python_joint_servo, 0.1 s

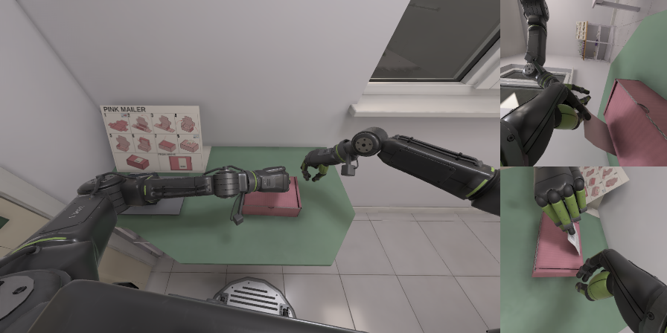R joints 81 49 -91 97 94 -52 -21, 498 -154 922, -3 -6 -100, 43 90 -7, 6, tips 15 36 124, 24 57 125, 6 57 125, -10 40 66, -22 39 60. L joints 55 37 -80 118 22 -31 -7, 453 -46 939, 70 -28 -66, 12 95 -27, 0, tips 8 -51 120, 19 -39 120, 6 -45 63, -10 -43 56, -22 -41 51. Torso joints 437. Base. Head 9 49. Camera 101 11 1404, 65 10 -75, 15 -99 0
right.servo_j([1.420, 0.853, -1.586, 1.687, 1.649, -0.904, -0.363])
right.gripper.move(0.006)
right.move_thumb(0.015, 0.036, 0.124)
right.move_index(0.024, 0.057, 0.125)
right.move_middle(0.006, 0.057, 0.125)
right.move_ring(-0.010, 0.040, 0.066)
right.move_little(-0.022, 0.039, 0.060)
left.servo_j([0.964, 0.640, -1.395, 2.060, 0.386, -0.533, -0.131])
left.gripper.move(0.000)
left.move_thumb(0.008, -0.051, 0.120)
left.move_index(0.019, -0.039, 0.120)
left.move_middle(0.006, -0.045, 0.063)
left.move_ring(-0.010, -0.043, 0.056)
left.move_little(-0.022, -0.041, 0.051)
torso.move(0.437)
base.move(0.000, 0.000, 0.000)
head.move(0.149, 0.849)

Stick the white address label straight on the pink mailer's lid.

right.move_thumb(0.015, 0.036, 0.125)
right.move_index(0.023, 0.057, 0.126)
right.move_little(-0.021, 0.039, 0.060)
left.servo_j([0.950, 0.636, -1.387, 2.053, 0.378, -0.530, -0.122])
left.move_thumb(0.016, -0.058, 0.118)
left.move_index(0.019, -0.036, 0.119)
left.move_middle(0.006, -0.044, 0.063)
left.move_ring(-0.011, -0.043, 0.056)
left.move_little(-0.021, -0.041, 0.052)
head.move(0.147, 0.849)
